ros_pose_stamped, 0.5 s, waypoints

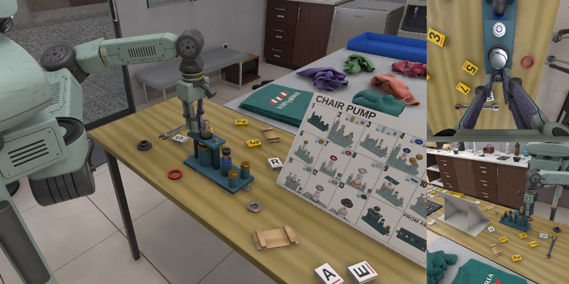R 635 39 139, 1 0 -100, -100 -2 -1, 20. Base. Camera 107 -588 598, 58 61 -54, 71 -70 -2
pose: {position: {x: 0.6354, y: 0.0385, z: 0.1391}, orientation: {x: -0.716, y: 0.698, z: -0.003, w: 0.001}}
gripper: {position: 0.0196}
base: {forward: 0.0000, left: 0.0000, turn_left: 0.000}

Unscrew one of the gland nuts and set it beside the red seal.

pose: {position: {x: 0.6357, y: 0.0385, z: 0.1388}, orientation: {x: -0.238, y: 0.971, z: -0.002, w: -0.001}}
gripper: {position: 0.0214}
base: {forward: 0.0001, left: 0.0001, turn_left: 0.000}
